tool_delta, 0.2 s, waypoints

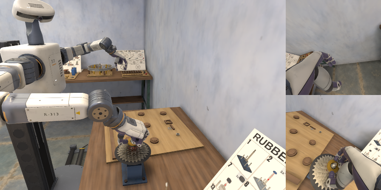R -36 388 511, -6 98 19, 96 1 27, 20, tips 17 22 106, 17 71 108, 6 44 67, -10 40 59, -21 40 54. L -171 290 1314, 1 100 -1, -81 1 -58, 55, tips 15 -12 124, 24 -82 125, 7 -82 125, -10 -40 66, -21 -39 59. Base. Camera 526, 0 36 93, 100 0 0

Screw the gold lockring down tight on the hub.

R501500500477501607485t500505499i501493498m500501497r500501497l500501498 L501500500500500500501t500500500i500500500m500500500r500500500l500499500 B500501500
